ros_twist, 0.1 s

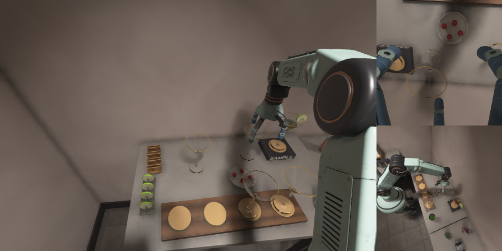R 540 -138 265, -1 -2 -100, 43 90 -2, 126, tips 0 -71 147, 61 35 147, -61 35 147. Base. Camera 53 204 751, 75 -6 -66, -8 -100 0

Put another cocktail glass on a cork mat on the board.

twist: {linear: {x: 0.179, y: -0.068, z: -0.086}, angular: {x: 0.05, y: 0.00, z: -0.11}}
gripper: {position: 0.127}
thumb: {thumb_x: 0.000, thumb_y: 0.000, thumb_z: 0.000}
index: {index_x: 0.000, index_y: 0.000, index_z: 0.000}
middle: {middle_x: 0.000, middle_y: 0.000, middle_z: 0.000}
cmd_vel: {linear: {x: 0.000, y: 0.000}, angular: {z: 0.00}}
